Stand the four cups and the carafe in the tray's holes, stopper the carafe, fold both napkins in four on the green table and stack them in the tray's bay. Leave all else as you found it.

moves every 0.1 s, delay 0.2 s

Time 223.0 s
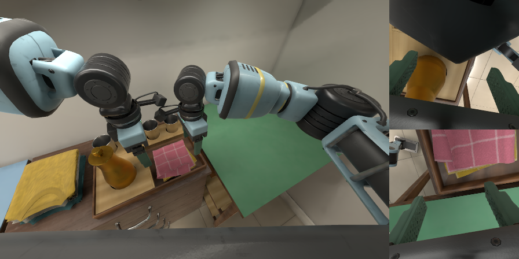C549 R494590321499600496457503590089e569545305 L459584305500600500544500410090e387510282

R504488505
R501496501
hold
hold
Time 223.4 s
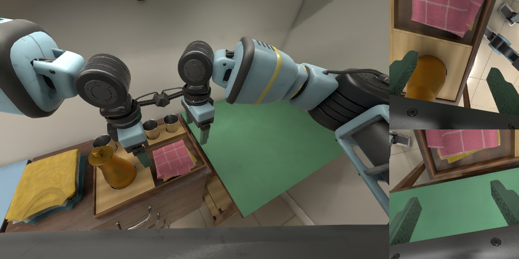C549 R497584323500600500457500590090e571540305 L459584305500600500544500410090e387510282

hold
hold
hold
hold
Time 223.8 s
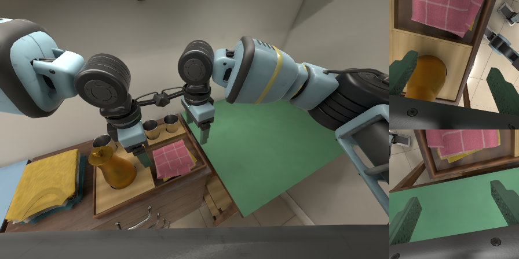C549 R497584323500600500457500590090e571540305 L459584305500600500544500410090e387510282

hold
hold
hold
hold
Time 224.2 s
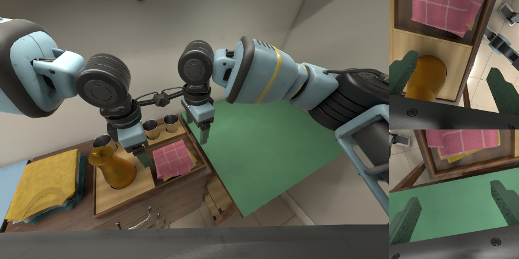C549 R497584323500600500457500590090e571540305 L459584305500600500544500410090e387510282

hold
hold
hold
hold
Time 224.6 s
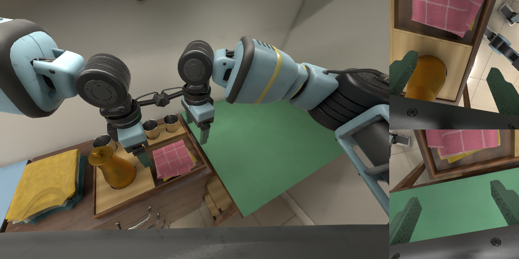C549 R497584323500600500457500590090e571540305 L459584305500600500544500410090e387510282

hold
hold
hold
hold
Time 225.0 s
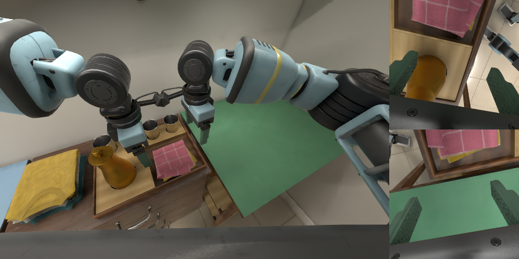C549 R497584323500600500457500590090e571540305 L459584305500600500544500410090e387510282

done
